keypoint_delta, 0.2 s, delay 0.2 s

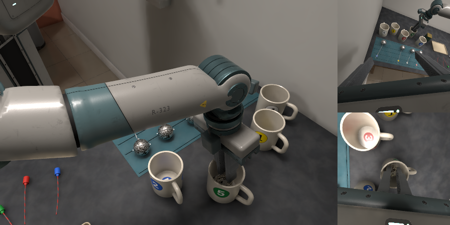R 113 522 294, 15 99 -5, 58 -13 -80, 16. L 12 277 824, 33 65 -68, -61 -41 -68, 128. Camera 1396, -3 74 68, 100 4 0

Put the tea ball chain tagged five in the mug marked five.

R477439508510502511536486474 L500500500
